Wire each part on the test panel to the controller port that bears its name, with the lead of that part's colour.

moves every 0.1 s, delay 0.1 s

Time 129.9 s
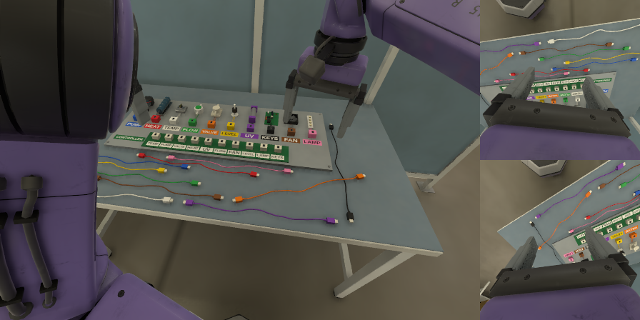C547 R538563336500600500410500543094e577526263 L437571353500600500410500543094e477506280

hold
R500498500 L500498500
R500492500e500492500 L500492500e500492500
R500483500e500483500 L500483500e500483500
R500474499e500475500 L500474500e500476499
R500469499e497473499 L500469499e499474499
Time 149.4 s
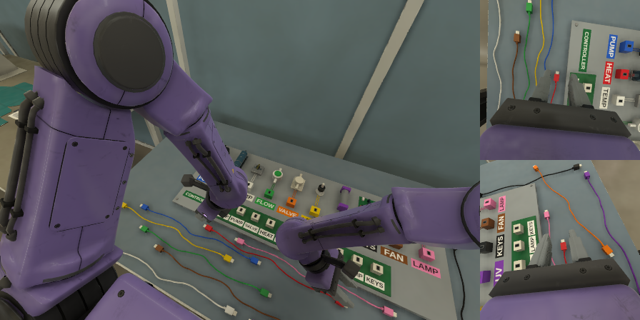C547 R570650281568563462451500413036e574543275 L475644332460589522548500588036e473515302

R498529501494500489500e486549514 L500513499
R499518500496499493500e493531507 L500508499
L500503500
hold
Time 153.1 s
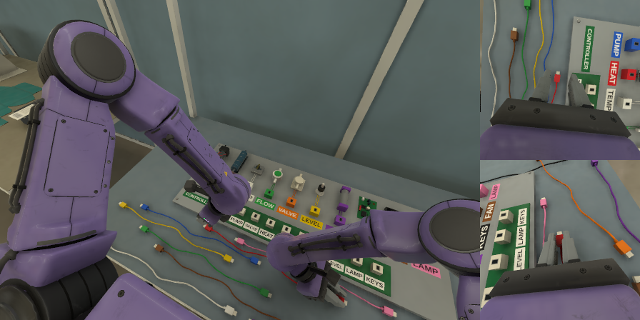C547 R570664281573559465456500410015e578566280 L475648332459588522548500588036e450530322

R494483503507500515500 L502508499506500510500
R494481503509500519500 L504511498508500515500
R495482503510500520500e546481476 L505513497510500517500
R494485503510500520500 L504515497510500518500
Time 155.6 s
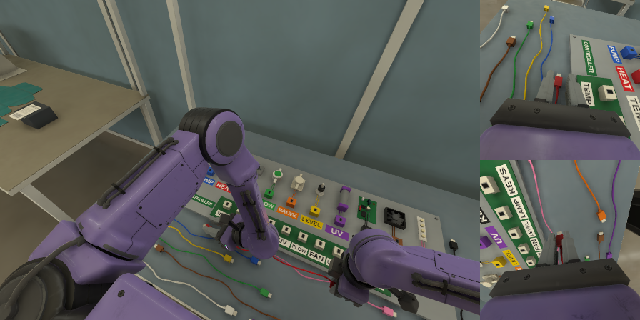C547 R563648284500600500456500410015e626561240 L476664332424550542548500588026e490558322

L499508500500500500500
hold
hold
hold
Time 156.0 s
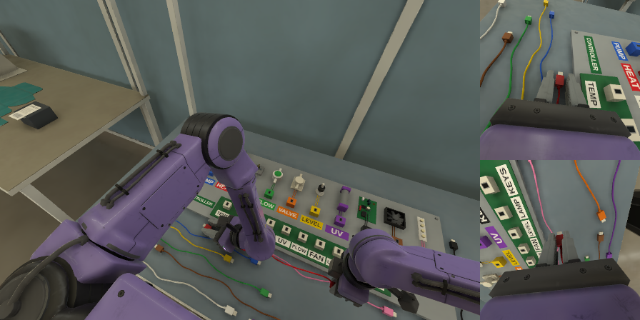C547 R563648284500600500456500410015e626561240 L475667332424550542548500588026e491561322

L500501500500500500474
hold
hold
hold
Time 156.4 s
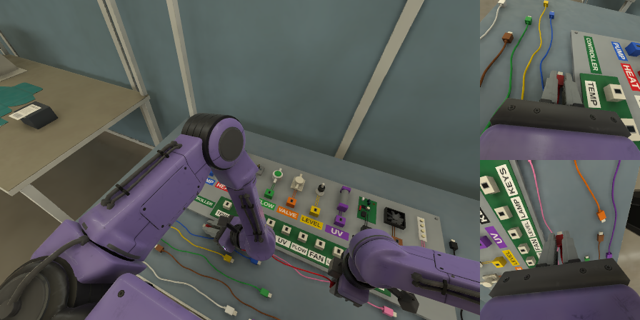C547 R563648284500600500456500410015e626561240 L475667332424550542548500588015e491561322

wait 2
R500490500 L502493498497500494500
R500478500 L505484497494500489500e473472510
R499466500 L508474495491500484500e458459513
R497460501 L509469494489500482500
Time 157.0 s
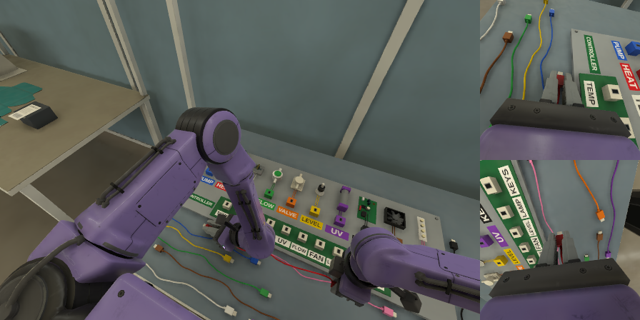C547 R563645284500600500456500410015e626559239 L475665332427555540549500587015e487556323

R494458505501501502500e499482491 L510467495489500481500
R489460511502502504500e498486495 L510467497489500480500
R484463517504504506500 L510467503488500480500
R480466522505505508500 L509467509488501481500
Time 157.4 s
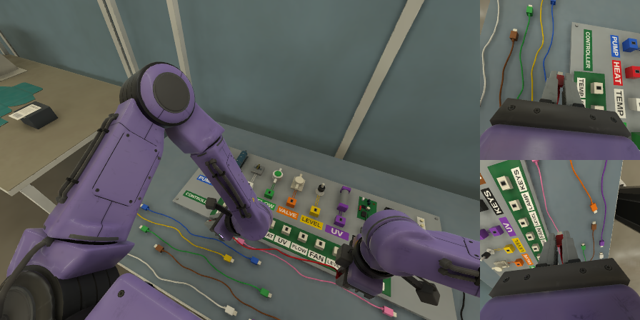C547 R561631286498600502455501411015e626553236 L479653330443576532549500587015e467541326

R476468526506506509500 L508467515487502481500
R474471528507506510500 L508466520488503482500e424498492
R473473530508506511500 L509465526487503482500
R472476531508506511500e493499513 L508465532487503482500
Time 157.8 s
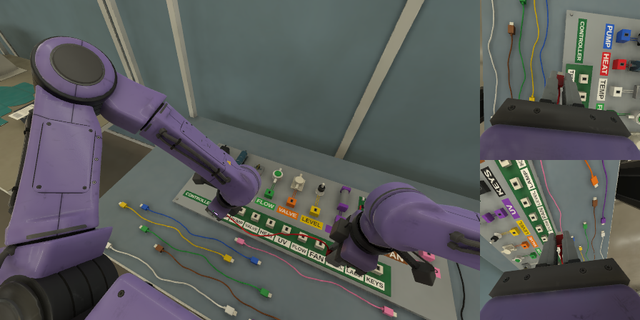C547 R553619295488599509449501414015e624548238 L483641335465591520551501586015e440535324

R471478532508507511500e492501516 L508465536487503482500
R470481533508507511500 L508464540487504482500
R469486534508507512500 L508464543487504482500
R468493534508506512500 L508464545487505482500
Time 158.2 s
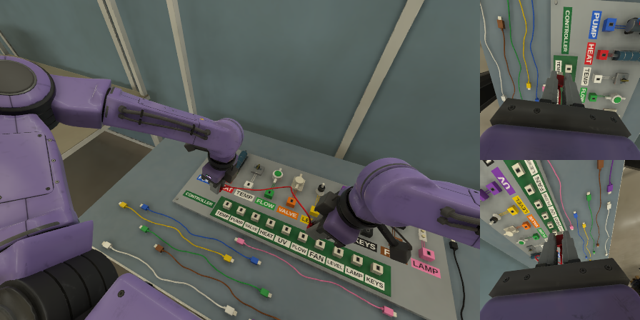C547 R542610306476595519442502419015e621548244 L485628347487599505554503584015e420540320

R470505532507506511500e490511522 L508467547488505482500
R474517529506505509500e491516522 L508469549488505482500
R480530522505504506500e492519520 L509474550487505482500
R486538516503502504500e492519518 L510480550487505482500
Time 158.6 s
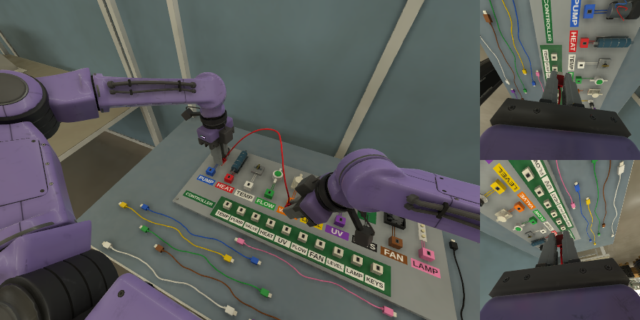C547 R531611317465589529436500423015e617551252 L488616364510599489560503580015e417545321

R491543511502500502500e495523515 L511495549488504482500
R495544510501498501500e495525514 L510511547489503483500
R498545510501496500500e496527512 L509534538492502487500
R499544512501494500500e494528512 L507551527495500492500
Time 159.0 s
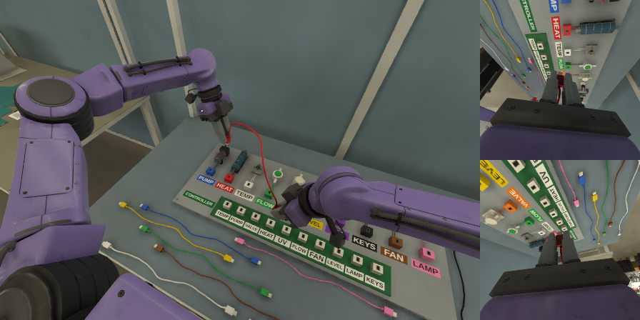C547 R527625323462587532435500424015e614558258 L491612382530591472565502576015e428551328

R502542514501491501500e497530508 L504561514498496496500
R504539515501489501500e496532508 L501563504499492497500
R507533515500487500500e495529507 L496559493500486498500
R507528515500487500500e495526505 L492554485500482499500
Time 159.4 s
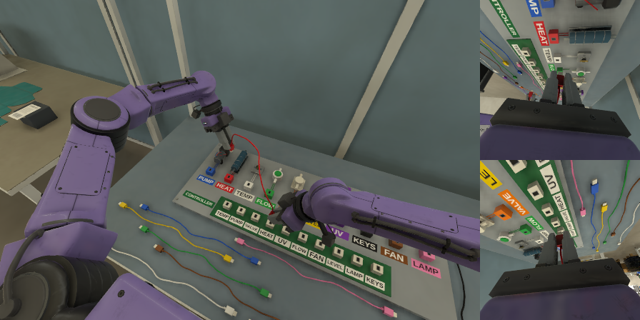C547 R527641327459586528443500418015e612569261 L493632389539587469563500578015e435563333

R506522513500488500500e494522505 L490543481500482500500
R504516510501491500500e495518503 L491531483500485500500
R504510505 L495517488500491500500
R502505502500498500500
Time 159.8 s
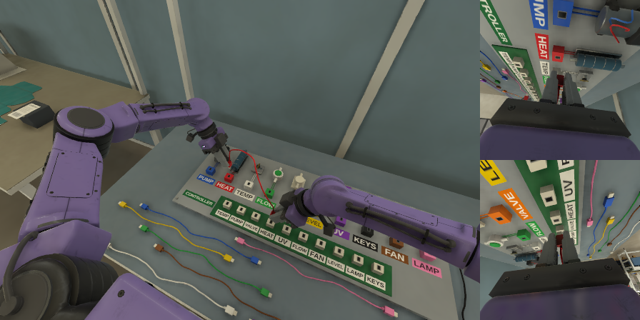C547 R529649333455587522456500410015e610577263 L490648383545586478545500589015e425566330

L500502498
hold
hold
hold
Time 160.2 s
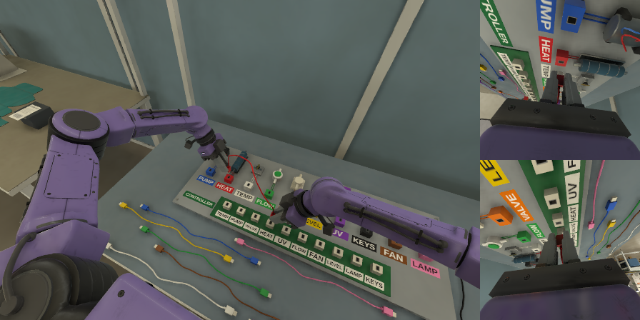C547 R529651333454587521458500409015e610579263 L490651382546586479542500591015e423567330

hold
hold
hold
R500506500 L499507500
R500512500 L499514500
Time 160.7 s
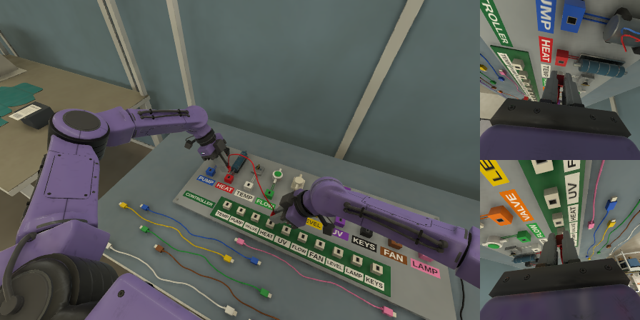C547 R529651333454587521458500409015e610579263 L490651382546586479542500591015e423567330

R500516500 L499517500
R500514500 L500515500
R501511500 L500512500
R501509500 L500510499
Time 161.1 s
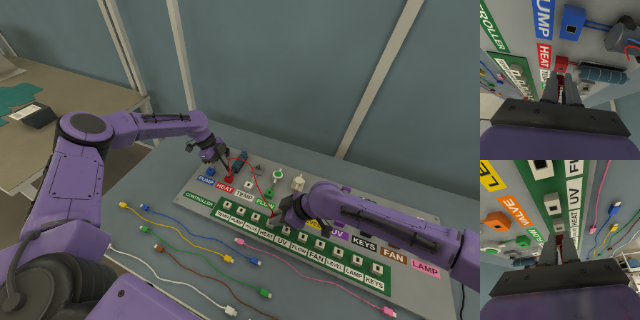C547 R529656333454587521458499409015e609581264 L489656382546586479542500591015e425569330

R500509500 L500509499
R500510500 L500510500
R500509499 L500509500500500501500
hold
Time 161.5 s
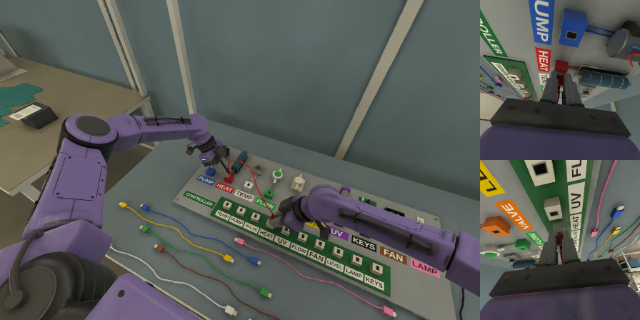C547 R529658334454586521458500409015e608583265 L489659383546586479542499591015e426571331

hold
hold
R501510500 L500509500
R501513500 L500512500
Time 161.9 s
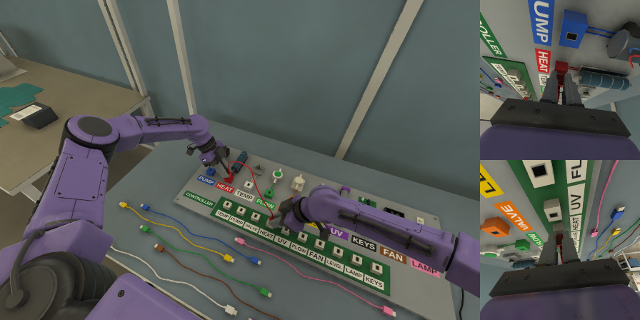C547 R529659334454586522458500409015e609583265 L490659383546586479542499591015e426571332

R501516501 L500514500
R501517501 L500515500
L500513500
hold
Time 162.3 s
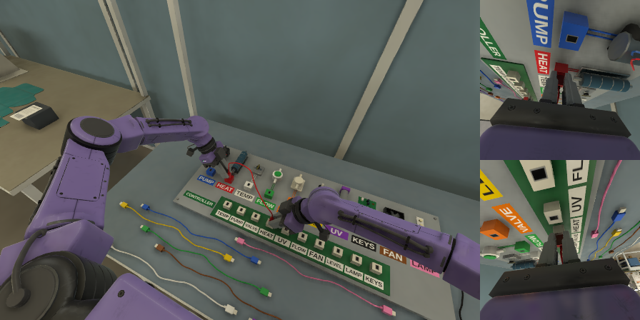C547 R529660335453585522458500409015e608584265 L490660383547586480542499591015e427572333

hold
hold
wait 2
R501505500e499501501 L500504500
R501498500e501498500 L500498500
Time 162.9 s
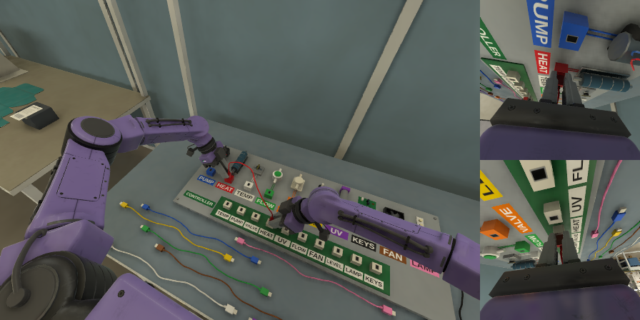C547 R529660335453585522458500409015e608584265 L490660383547586480542499591015e427572333

R501496500 L500497500
L500496500
hold
R501496500
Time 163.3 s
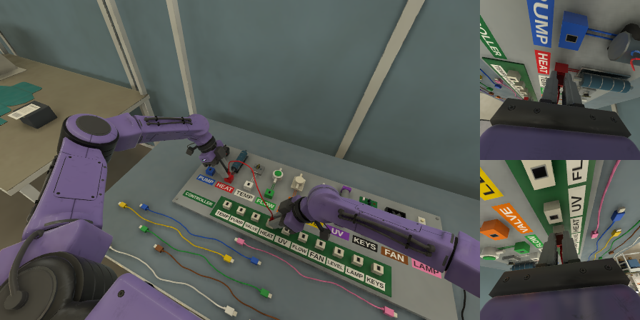C547 R529659333454587520458499409015e608583263 L490659381545587479542500591015e426570330

R501496500501500500500
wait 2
R501497500501500500513 L500498500500500499513
R502496499 L499497501
R508483496 L493488502
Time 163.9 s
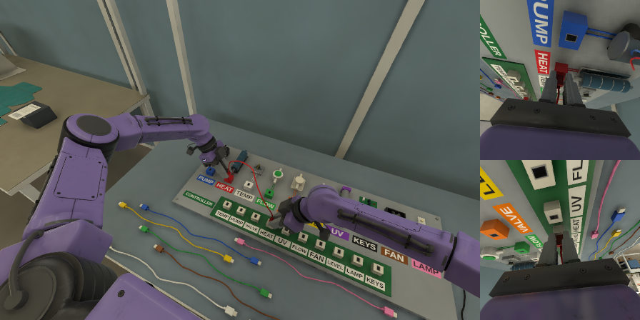C547 R529659333455587520458500409019e608583264 L490659382545587479542500591028e426570331

R514470493 L487475505
R517453492e518475486 L484459507
R516442492e518470485 L484450506
R512436493498500497500 L488444505501500502500
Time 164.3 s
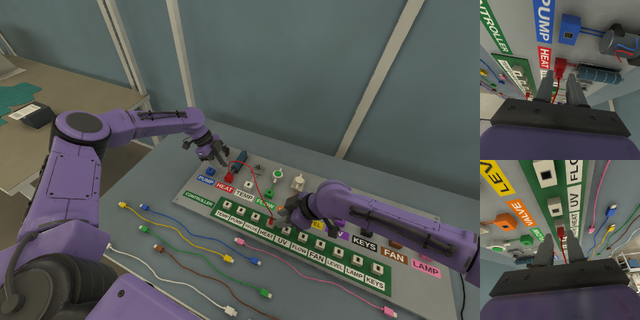C547 R533649331455587521458500409028e613577260 L486651383546586479542500591028e423567329

R507434496496500493500e500459498 L492442504502500505500e489477492
R501435499494500489500e489456506 L496443502503500508500
R500436499493500487500e482454509 L499443501504500510500
R508440491493500484500e483451503 L503444497505500512500
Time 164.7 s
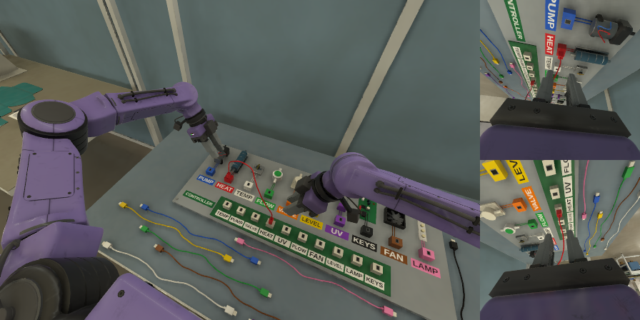C547 R537626330461590519458500409028e614563259 L482630385542589481542500591028e418559326

R521448479492500483500e491455492 L507445491506500514500
R536463467493500485500e505465479 L510454478507500515500
R546478459493500487500e516476469 L514464465507500515500
R551491455494500489500e524486461 L516478454506500514500
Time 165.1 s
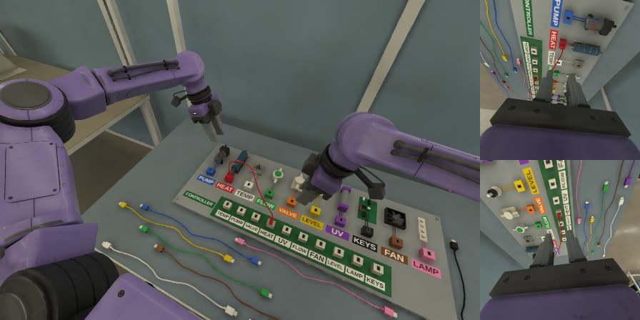C547 R543608324479597511458501409028e611548256 L484611382527596488542500591028e419548323

R553499454495500491500e526495458 L517489448505501512500
R552505454495500492500e527500454 L516499446504501510500
R552508454495500493500e526505452 L516505445503501508500
R552509454496500493500e523508451 L516509444503501508500
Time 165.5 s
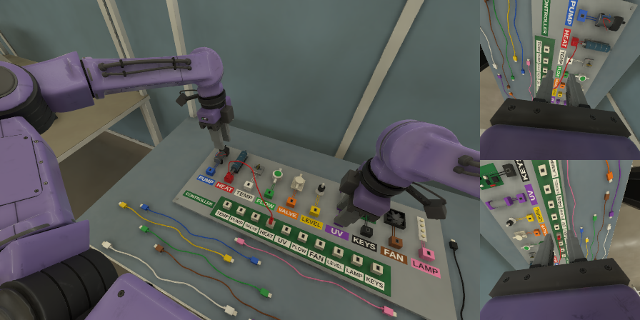C547 R562606309491599505457501409028e621545242 L490605365511599495542500591028e417539318

R552510455496500493500e522512448 L516510444503500507500
R552511455496500494500e519516447 L516511444503500507500
R552511455496501494500e515520447 L516511445502500506500
R552510455496501494500e512523444 L515511446502501506500
